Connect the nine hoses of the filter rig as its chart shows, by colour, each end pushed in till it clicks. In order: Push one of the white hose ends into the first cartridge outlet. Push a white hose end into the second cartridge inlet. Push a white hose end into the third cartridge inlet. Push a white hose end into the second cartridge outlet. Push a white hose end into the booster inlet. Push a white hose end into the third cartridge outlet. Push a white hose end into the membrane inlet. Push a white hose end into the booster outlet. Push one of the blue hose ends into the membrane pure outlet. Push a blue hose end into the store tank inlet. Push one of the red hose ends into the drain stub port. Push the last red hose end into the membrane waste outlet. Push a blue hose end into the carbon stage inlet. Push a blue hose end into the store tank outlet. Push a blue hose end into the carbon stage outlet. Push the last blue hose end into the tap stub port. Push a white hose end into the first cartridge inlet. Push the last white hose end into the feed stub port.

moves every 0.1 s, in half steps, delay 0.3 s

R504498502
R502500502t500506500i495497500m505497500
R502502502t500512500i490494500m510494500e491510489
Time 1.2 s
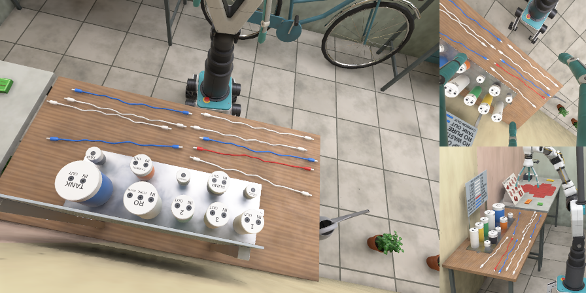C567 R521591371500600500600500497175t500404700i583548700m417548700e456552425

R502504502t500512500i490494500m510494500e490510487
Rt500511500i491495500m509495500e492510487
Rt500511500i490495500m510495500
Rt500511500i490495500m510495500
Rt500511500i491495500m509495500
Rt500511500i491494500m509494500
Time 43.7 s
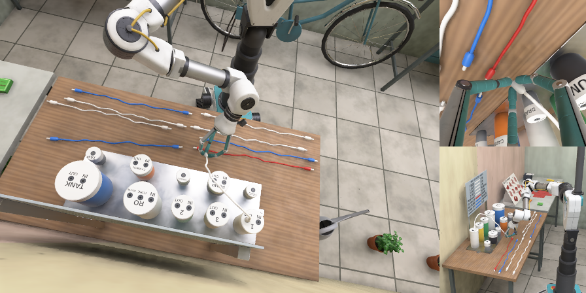C567 R514715331466588466494462408009t500492698i511506699m489505699e455616370

R509526509t500501500i489499497m511499497
R503518506t500501500i496500499m504500499
Rt500499500i501500500m499500500
Rt500498500m499501500
Rt500497500i502501500m499501500
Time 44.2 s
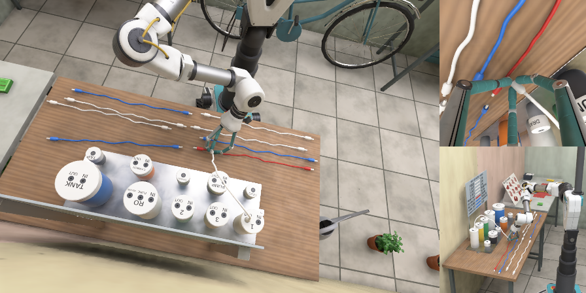C567 R519721336466588466494462408009t500492698i511506699m489506699e460620367

R502498500t500497500i502501500m498502500
Rt500493500i505503500m495503500
Rt500491501i505504500m494504500
Rt500492501i503503500m496503500
hold
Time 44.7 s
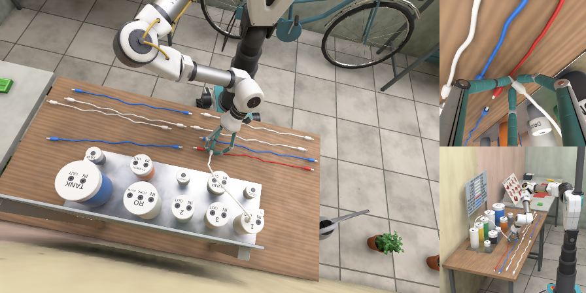C567 R518721336466588466494462408016t500489698i514507699m487507699e460621367

R502496502t500498500
R503488504
R505476507
R509458509
R511444511e494472499
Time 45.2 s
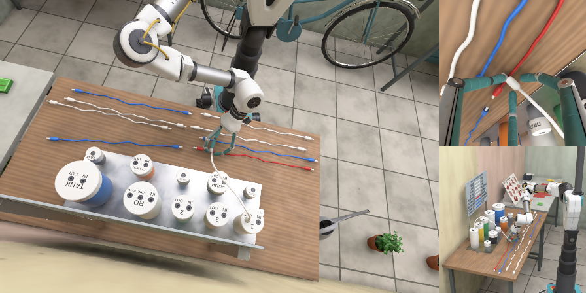C567 R519721336466588466494462408029t500479699i518511699m482510699e460621367

R509454509
R505472507
hold
hold
hold
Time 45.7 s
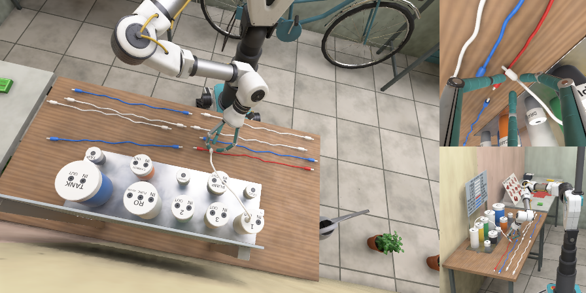C567 R520714337466588466494462408029t500479699i518511699m482510699e460618367

R502478500504498497500
R500460500511496491500
R498450498520494484500
R498450498529494479500
R500456496533494476500
R503460492537494474500
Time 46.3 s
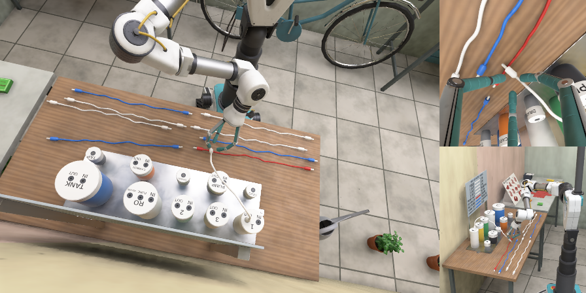C567 R520711337468589468494464407029t500479699i518511699m482510699e458615368

R511468491537496474500
R518476488539496475500e489472509
R522492489539498477500
R520508488539498477500
R509528491533500480500
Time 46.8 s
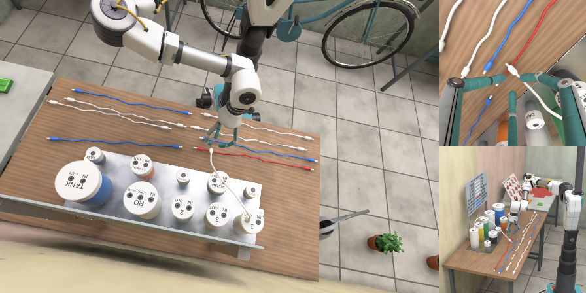C567 R521703337484598488494487401029t500479699i518511699m482510699e449608374

R497542494526500483500
R488546497517500490500
R486542498
R490528501
hold
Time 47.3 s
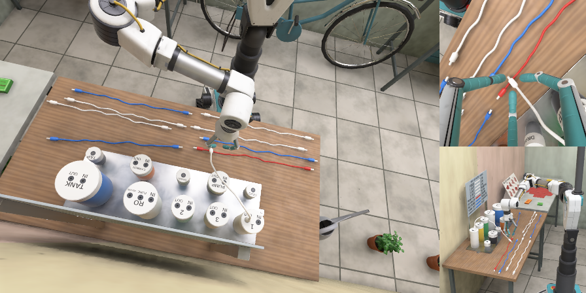C567 R524706336499599513495513401029t500479699i518511699m482510699e450607373

hold
hold
hold
R493508505500502500500
R485520506
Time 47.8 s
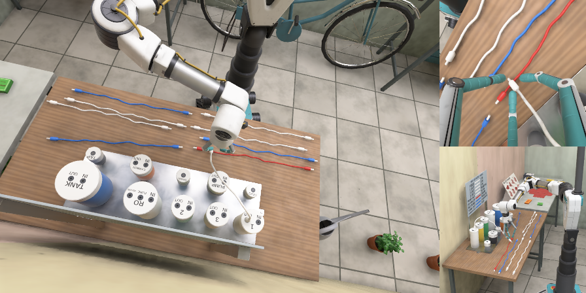C567 R522712336501599517496517402029t500479699i518511699m482510699e450610373

R479530505502504500500
R480534502504504500500
R486534498
R492532497
R499526496e507508495
R500520496
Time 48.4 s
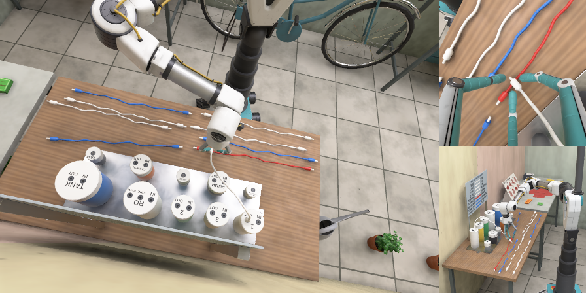C567 R519716337501598518494518402029t500479699i518511699m482510699e449612374

hold
hold
hold
Rt500502500i498499500m502499500
R502498502t500507500i493496500m506496500
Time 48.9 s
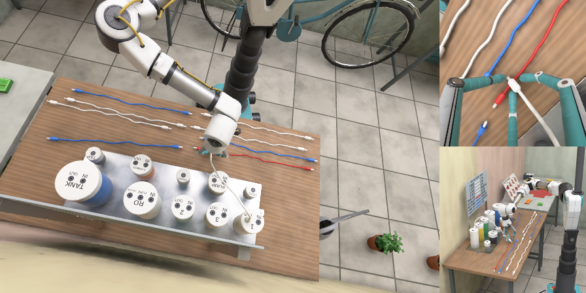C567 R518722336501598519493519402029t500479699i518511699m482510699e450614373

Rt500501500i498499500m502499500
Rt500507498i491494497m509495497
Rt500503500i498498500m502499500
Rt500503501i497498501m503499501
Rt500497501i503502501m497502501
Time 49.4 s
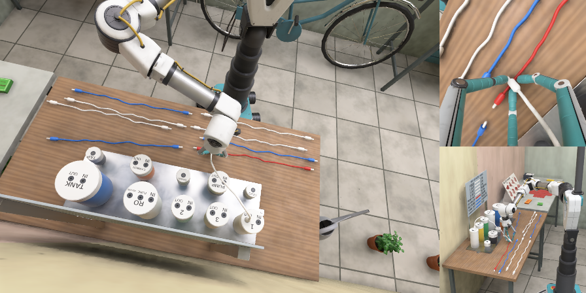C567 R518722336501598519493519402021t500483699i514508699m485508699e450614373

Rt500503498i493497497m506497497
Rt500511495i485492493m515492493
Rt500519494i477487491m523487491
Rt500516495
R502494502
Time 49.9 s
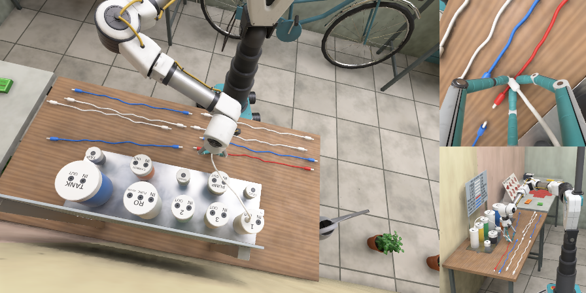C567 R518722336501598519493519402013t500487698i511506698m488506698e450614373

R502490502i479490491m522487491
R502482502t500513495
R502472502
R502464502
R502462502
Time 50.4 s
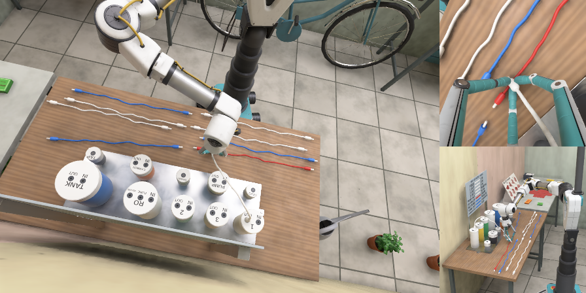C567 R518721336501598519493519402009t500490697i509504698m490506698e450614373

R502470502
hold
Rt500513496i478491491m522488490
hold
hold
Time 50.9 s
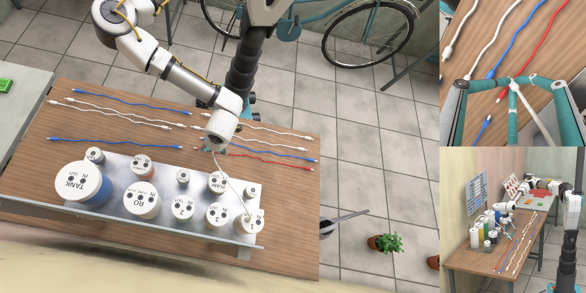C567 R518715336501598519493519402009t500489697i509504698m490506699e449611374

hold
R500472500498500500500
R499446496494500501500
R493416479486498500500
R485402462480496502500i478492490e473458523
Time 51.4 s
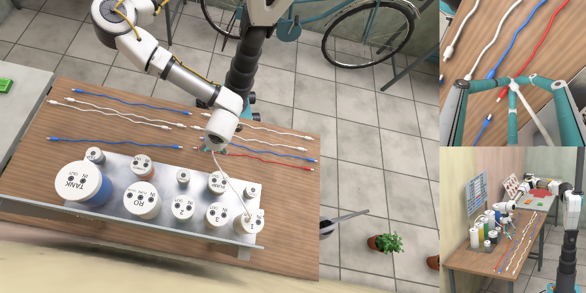C567 R518715336501598519493519402009t500489698i509504698m490506699e449611374

R475396439472494501500e473456525
R467394423468492500500e470460529
R464398415464492500500e470464531
R461400411460492499500
R459406406458490499500
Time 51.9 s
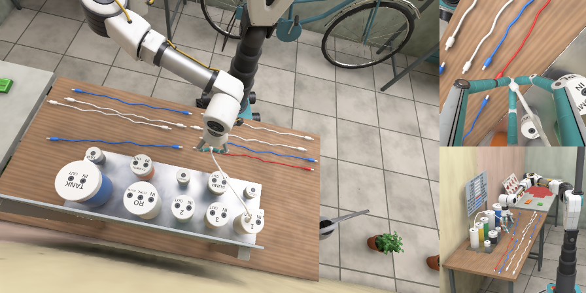C567 R515698327501600506495507400009t500489698i509505698m489506699e445605377

R457410404458490499500
R456420400460490499500
R458432396462492497500
R463450395466494498500
R466466399472494497500i478492491m523489490e498500504
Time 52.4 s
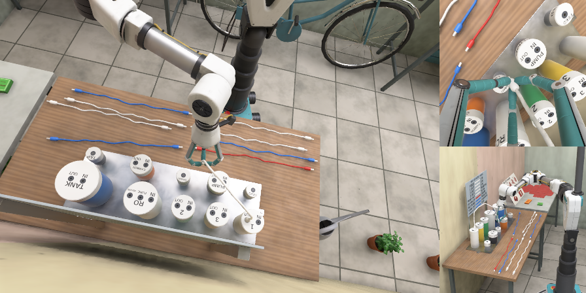C567 R507679307502598479502479402009t500489698i509505698m489506699e439599384

R473484406478494497500
R480496415482496498500
R488514432
R494526447
R500530464496500501500
